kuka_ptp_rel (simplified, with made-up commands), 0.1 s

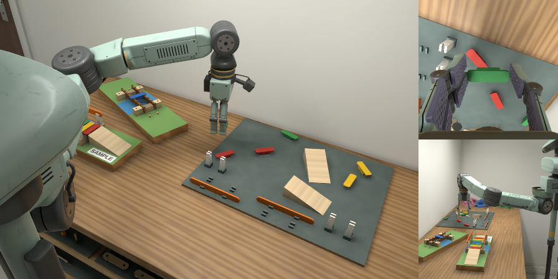R joints -33 101 80 92 78 99 16, 741 -134 113, 0 -1 -100, 98 22 0, 57. Torso joints 619. Base. Camera -66 -453 693, 74 32 -60, 41 -91 2

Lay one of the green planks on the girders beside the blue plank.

PTP_REL {A1 -2.23, A2 0.66, A3 0.29, A4 -0.50, A5 -0.17, A6 -0.26, A7 6.02}
GRIP(47.8)
SET_torso({t1 -2.3})
